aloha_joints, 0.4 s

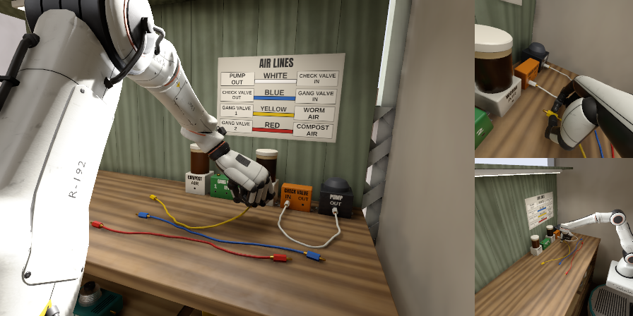R joints -12 23 92 -66 79 104, 702 -19 40, 28 0 -96, -1 -100 0, 0, tips 25 51 155, 27 79 157, 9 65 87, -14 62 78, -32 60 71. Torso joints 376. Base. Camera 1 -210 329, 93 32 -19, 34 -94 4
[-0.206, 0.393, 1.601, -1.156, 1.374, 1.813, 0.00, 0.025, 0.051, 0.155, 0.027, 0.079, 0.157, 0.009, 0.065, 0.087, -0.014, 0.062, 0.078, -0.032, 0.060, 0.071, 0.376, 0.000, 0.000, 0.000]

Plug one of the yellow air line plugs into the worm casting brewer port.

[-0.203, 0.405, 1.586, -1.155, 1.368, 1.804, 0.00, 0.028, 0.063, 0.149, 0.028, 0.068, 0.152, 0.009, 0.065, 0.088, -0.014, 0.062, 0.079, -0.032, 0.060, 0.071, 0.376, 0.000, 0.000, 0.000]
